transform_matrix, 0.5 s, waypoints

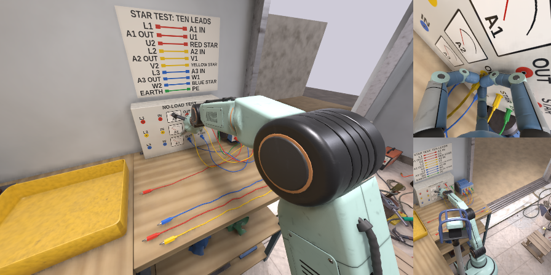R 721 -3 989, 81 0 -59, 29 -87 40, 5, tips 0 -14 132, 3 2 128, -12 7 133. Base. Head -24 30. Camera 100 173 1307, 79 -35 -51, -41 -91 0
matrix: 0.510 0.291 0.810 0.721 0.496 -0.868 0.000 -0.003 0.703 0.402 -0.587 0.989; gripper: 0.005; thumb: 0.000 -0.014 0.132; index: 0.003 0.002 0.128; middle: -0.012 0.007 0.133
base: 0.000 0.000 0.000
head: -0.420 0.532

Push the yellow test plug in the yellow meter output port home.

matrix: 0.551 0.324 0.769 0.707 0.501 -0.866 0.007 -0.004 0.668 0.381 -0.639 0.985; gripper: 0.017; thumb: 0.000 -0.018 0.132; index: 0.013 0.007 0.131; middle: -0.016 0.009 0.133
head: -0.419 0.532
